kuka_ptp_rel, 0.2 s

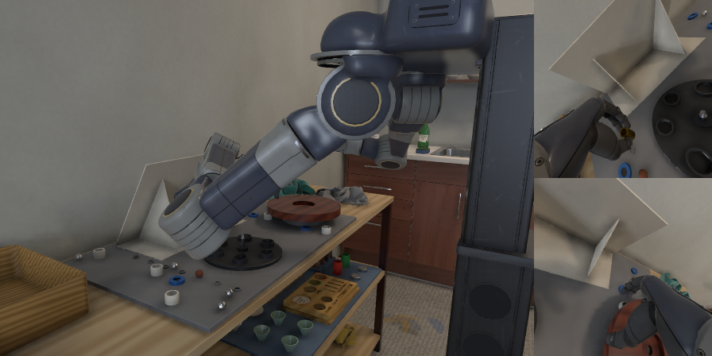R joints 63 60 -81 90 34 -71 46, 560 -341 139, 0 0 -100, 94 -34 0, 74, tips 15 2 125, 23 91 125, 6 92 125, -10 40 66, -21 39 60. L joints 23 52 -74 89 24 -76 47, 549 30 130, 1 0 -100, -98 18 -1, 13, tips 15 -32 124, 24 -60 125, 6 -60 125, -10 -41 57, -22 -42 51. Torso joints 651. Base. Camera -110 762 455, 51 -83 -20, -85 -52 1

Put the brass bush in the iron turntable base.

R: GRIP(74.4)
L: PTP_REL {A1 -7.41, A2 0.51, A3 0.13, A4 -1.08, A5 -0.69, A6 -0.61, A7 2.79}
L: GRIP(0.0)
L: SET_thumb({thumb_x 0.0, thumb_y 1.9, thumb_z 1.3})
L: SET_index({index_x 0.1, index_y -1.7, index_z 0.7})
L: SET_middle({middle_x 0.1, middle_y -1.5, middle_z 0.7})
L: SET_ring({ring_x 0.8, ring_y -1.5, ring_z -1.1})
